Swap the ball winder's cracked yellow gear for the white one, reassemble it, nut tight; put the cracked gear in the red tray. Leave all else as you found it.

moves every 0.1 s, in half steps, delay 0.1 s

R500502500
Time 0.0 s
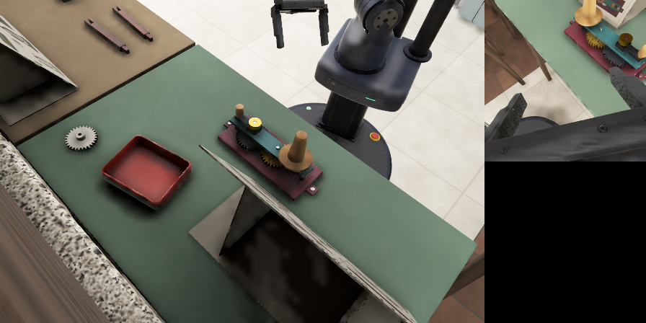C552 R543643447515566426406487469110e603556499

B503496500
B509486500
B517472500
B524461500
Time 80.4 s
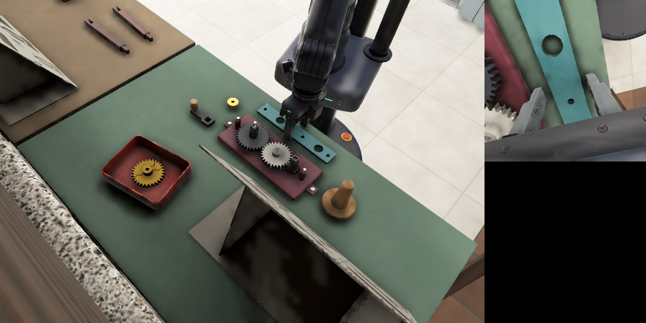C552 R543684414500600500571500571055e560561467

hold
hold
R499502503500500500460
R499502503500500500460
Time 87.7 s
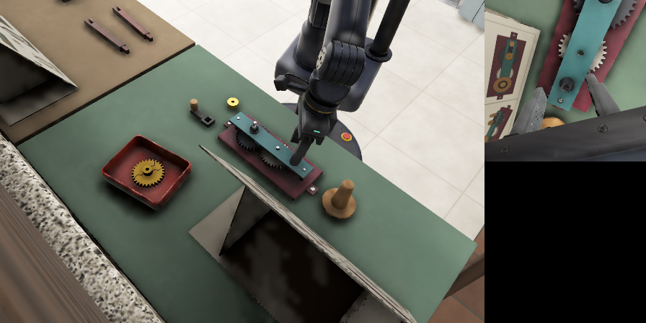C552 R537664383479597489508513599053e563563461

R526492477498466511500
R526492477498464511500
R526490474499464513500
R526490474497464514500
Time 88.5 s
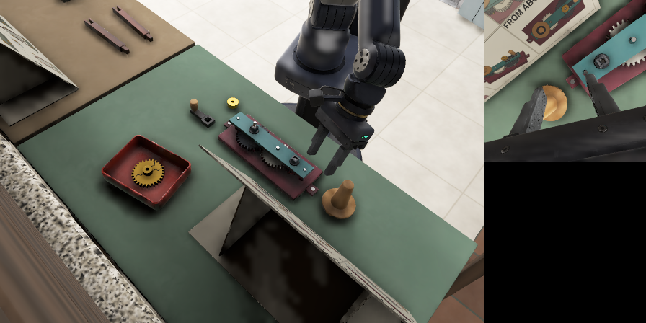C552 R549660372472592472454513588053e568563461

R527492476498464511500
R527492476498466511500
R527494476499466513500
R529496475498466511500
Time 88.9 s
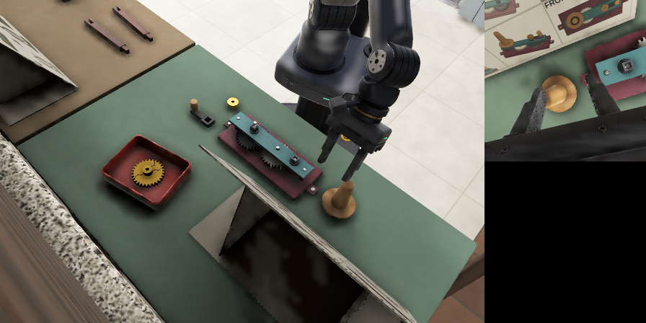C552 R555658367472589464431508572053e570563461

R526498477498468511500
R520502480499472510500
R515506486500478507500
R509506492498486504500
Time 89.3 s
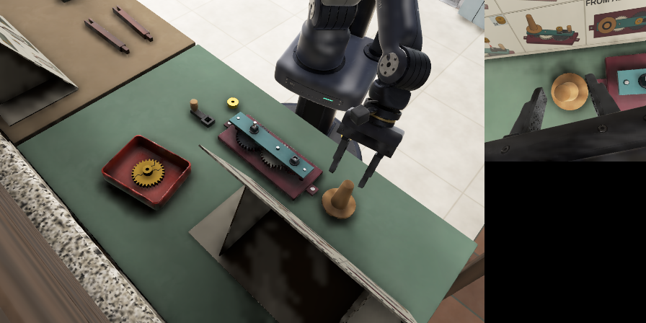C552 R561657361474586456416502554053e572564460

R503504498498492501500
hold
hold
R501504502
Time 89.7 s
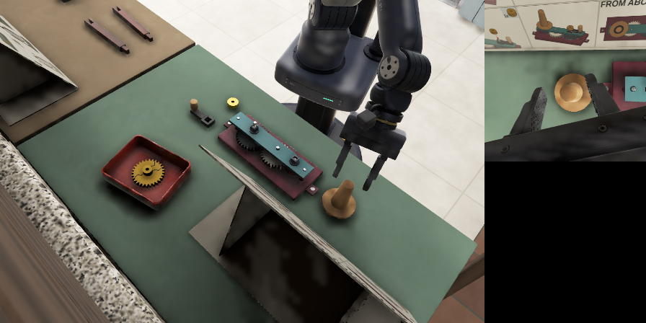C552 R562658360476585454412501547053e572564459

R500518500
R500532500
R498544501
R499550503
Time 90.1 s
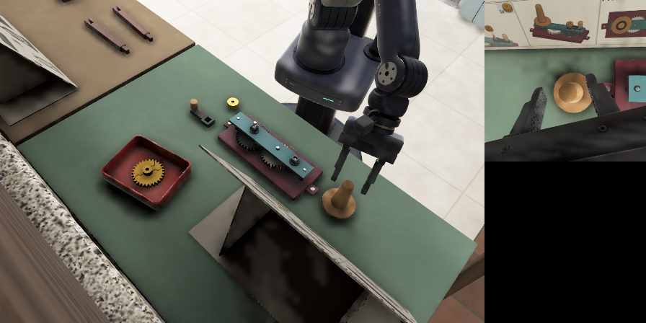C552 R562662360476585454412501547053e572565458

R500550500
R500544500
R499534503
R499524503
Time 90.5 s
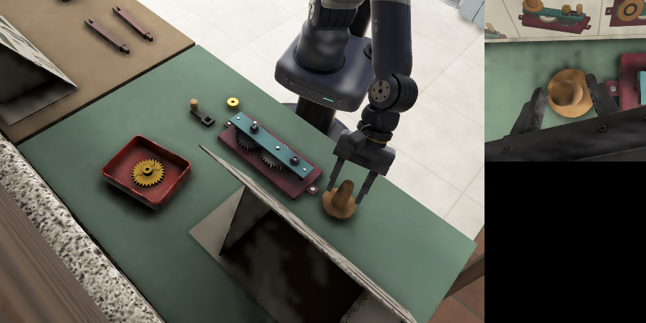C552 R562672360476586454412501547053e572567452

R500512500
R500506500
hold
R498502501500500500460
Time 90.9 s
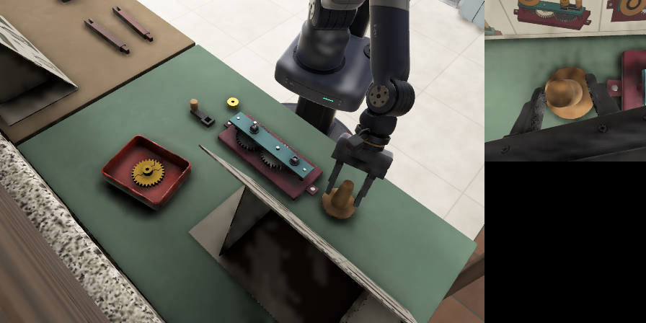C552 R562674360476585454412501547053e572568451

R498500501500500500460
R500500500500500500460
R501502502500500500460
hold
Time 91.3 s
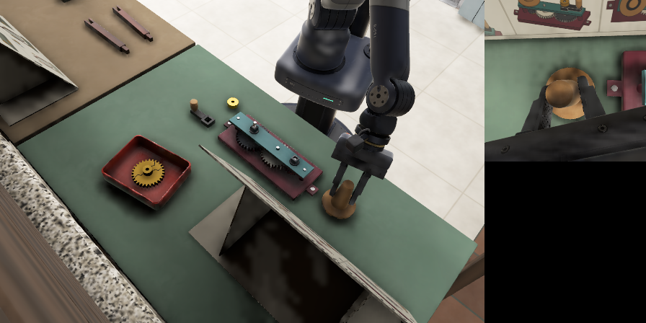C552 R562674360476585454412501547033e572568451

hold
R498500501
R498486501
R500472500
R500468500
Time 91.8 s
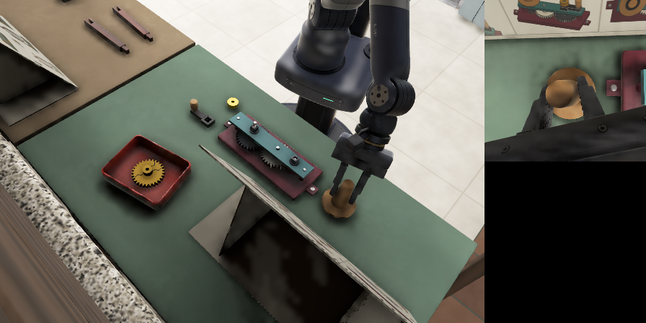C552 R562673360476586454412501547032e572568451

R500472500
R498484501
hold
hold
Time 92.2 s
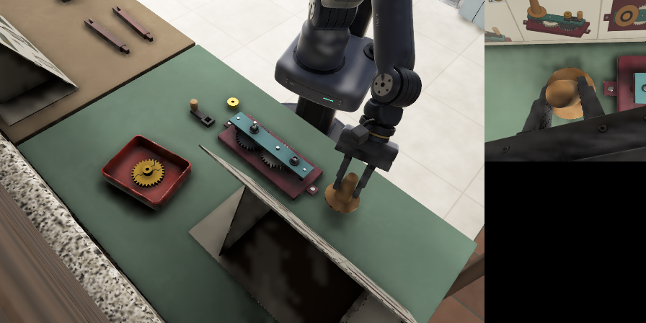C552 R562667360476586454412501547032e572566455

hold
R493486507500504500500
R482468516500508500500
R464460532500512500500
R445464547500514500500
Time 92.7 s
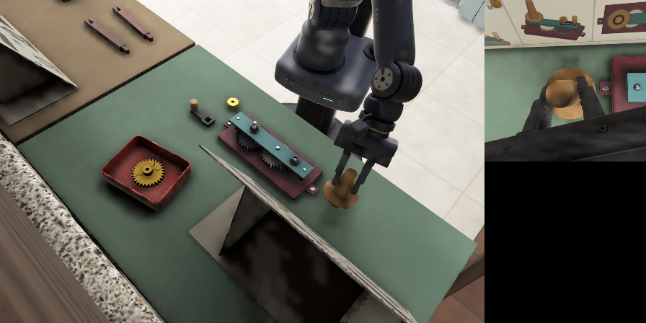C552 R560664362475585455413501550032e572565457

R430470558500516500500
R426476563500518500500
R431482560500518500500
R441490552500516500500
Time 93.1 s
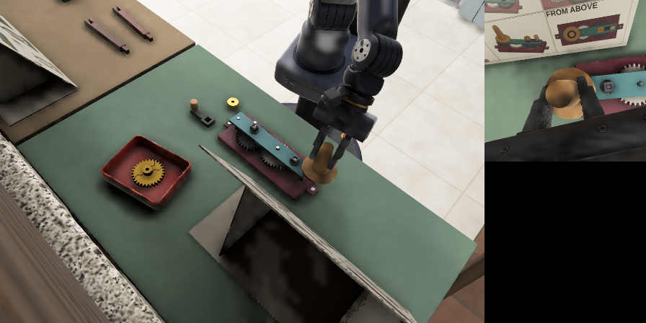C552 R546657373470585458420501559032e568560469

R460502535500510500500
R477512519500506500500
R489512509
hold
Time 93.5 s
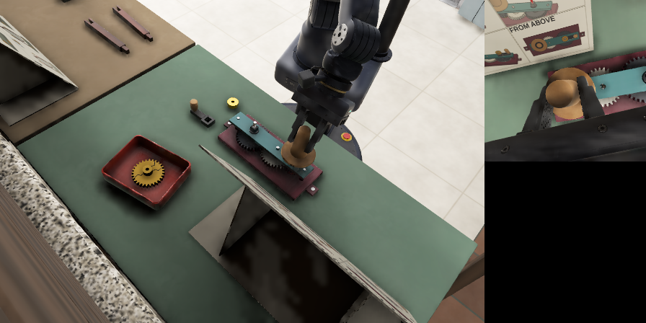C552 R537656381467586460425502566032e566559474

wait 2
R500502500
R500504500500502500500
R500508500
R500510500
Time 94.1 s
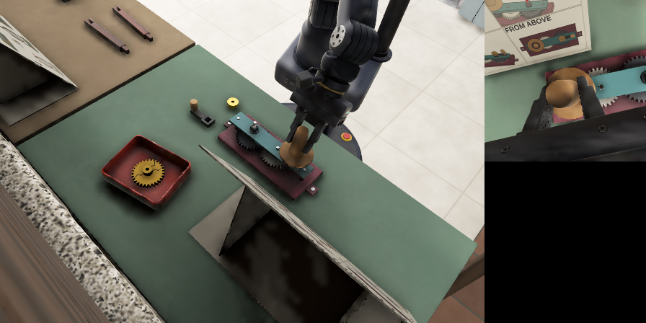C552 R537657381466586461426501567032e566559473

R501510502
R501510502
R501510502
R498512501
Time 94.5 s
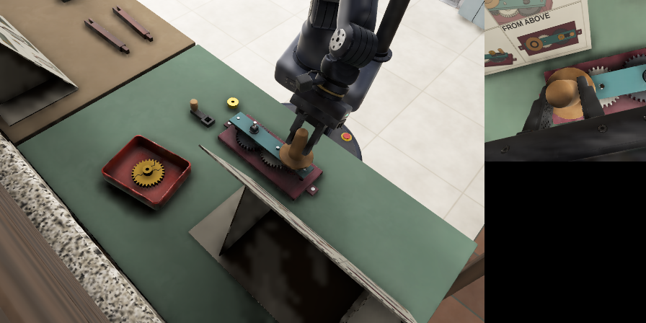C552 R537659381466586461426501567032e566559472

R498512501
R500510500
R501508502
hold
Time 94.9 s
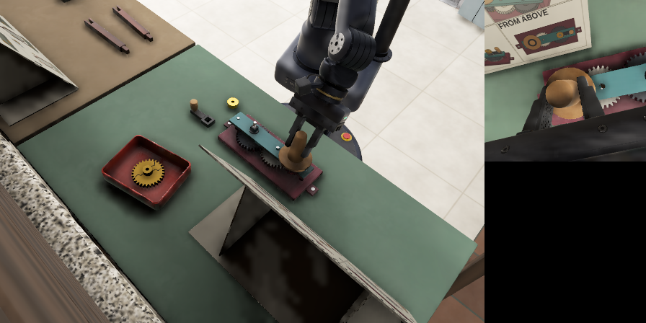C552 R537661381466586461426501567032e566560471

hold
hold
R498504501500500500518
hold
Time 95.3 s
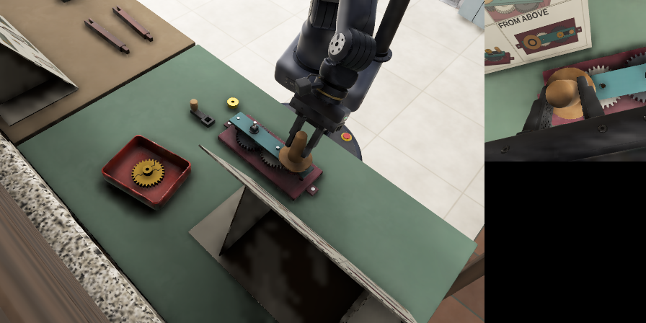C552 R537661381466585460426501567032e566560471

R500504500
hold
hold
hold
R498490501
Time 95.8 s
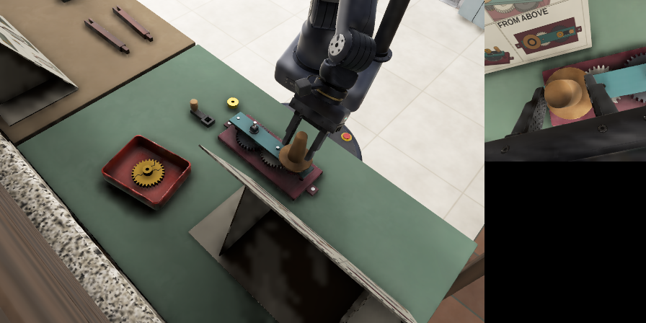C552 R537661381466585460426501567050e566560471

R498468501
R501448502
R501438502
R488438510502506499485
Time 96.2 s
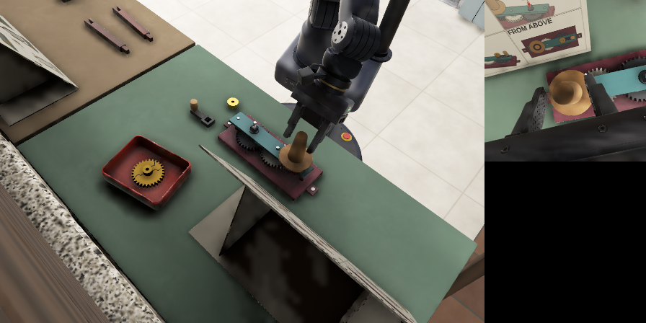C552 R537653381466585460426501567050e567559475

R463448528502514499500
R441474545499522498500
R425504557499528498500
R416526565501530497500
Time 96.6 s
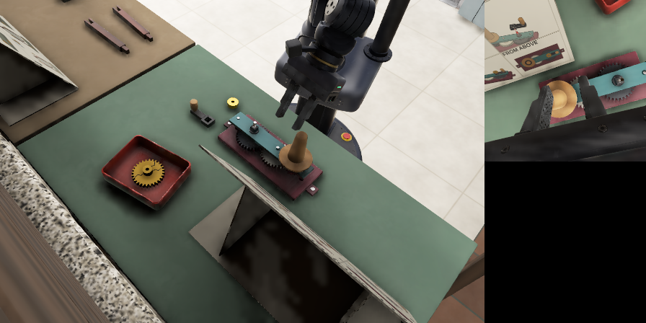C552 R527644388463586465434502575035e567557483

R417536567501528497500
R417540567502528499500
R419540566502528499500
R417542567501530497500
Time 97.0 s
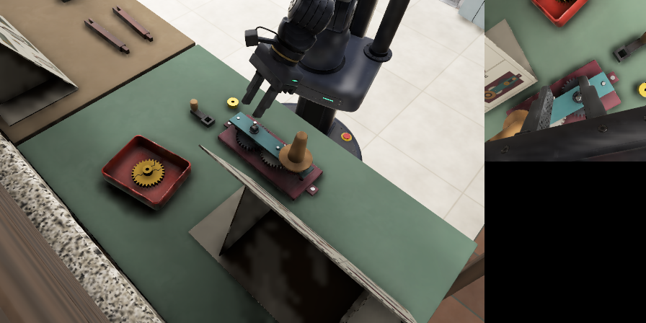C552 R509651402458587474452503588035e564557484

R417542567501530497500
R419542566500530500500
R419542566500528500500
R422542564502528499500
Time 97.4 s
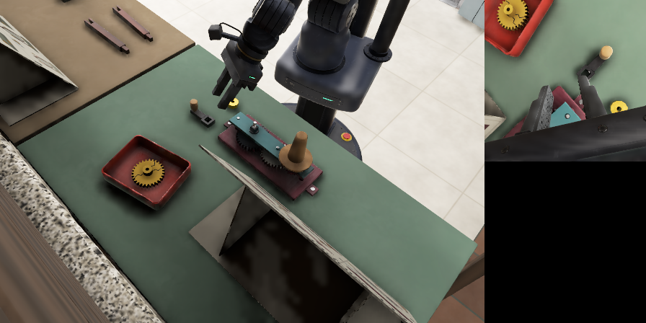C552 R491660417455588483472504596035e559558481

R431542556501526497500
R447538543499520498500
R464532530500514500500
R479524516501510502500
